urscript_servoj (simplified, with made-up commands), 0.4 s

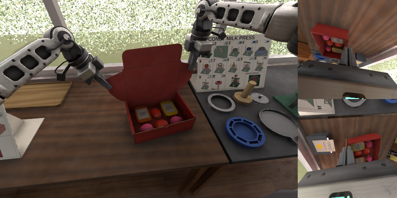R joints 103 43 -108 60 -74 86 -75, 560 -341 212, 0 5 -100, -100 -1 0, 2. L joints 76 16 -65 63 -93 83 -47, 558 16 187, 0 -46 -89, 100 1 0, 2. Torso joints 372. Base. Head -16 44. Camera 119 -23 509, 69 -20 -69, -28 -96 0
right: servoj([1.7956, 0.7440, -1.8864, 1.0458, -1.2960, 1.4994, -1.3114])
right: rq_move(250)
left: servoj([1.3178, 0.2765, -1.1291, 1.1027, -1.6173, 1.4526, -0.8173])
left: rq_move(250)
set_torso([0.372])
set_base([0.000, 0.000, 0.0000])
set_head([-0.2838, 0.7653])

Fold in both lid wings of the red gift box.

right: servoj([1.8060, 0.7668, -1.8915, 1.0935, -1.3005, 1.4897, -1.1921])
right: rq_move(255)
left: servoj([1.3023, 0.3111, -1.1373, 1.2039, -1.6557, 1.4137, -0.6551])
left: rq_move(255)
